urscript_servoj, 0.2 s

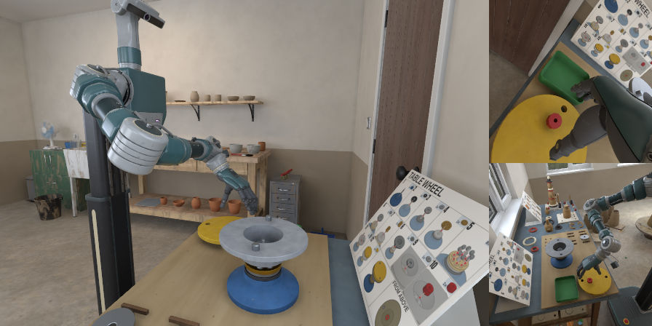R joints 61 28 -96 117 22 -88 95, 445 18 110, -1 -1 -100, 100 -3 -1, 96, tips 15 -12 123, 21 105 124, 4 104 126, -12 104 122, -29 101 104. Torso joints 798. Base. Camera 701 -738 400, -29 94 -17, 95 30 1
servoj([1.0705, 0.4937, -1.6758, 2.0354, 0.3878, -1.5318, 1.6628])
rq_move(0)
set_thumb([0.015, -0.012, 0.123])
set_index([0.021, 0.105, 0.124])
set_middle([0.004, 0.104, 0.126])
set_ring([-0.012, 0.104, 0.122])
set_little([-0.029, 0.101, 0.104])
set_torso([0.798])
set_base([0.000, 0.000, 0.0000])

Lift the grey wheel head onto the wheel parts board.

servoj([1.1009, 0.5099, -1.6751, 2.0492, 0.4232, -1.5087, 1.5964])
rq_move(23)
set_thumb([0.015, -0.004, 0.124])
set_index([0.021, 0.095, 0.125])
set_middle([0.004, 0.094, 0.125])
set_ring([-0.012, 0.096, 0.122])
set_little([-0.027, 0.093, 0.108])
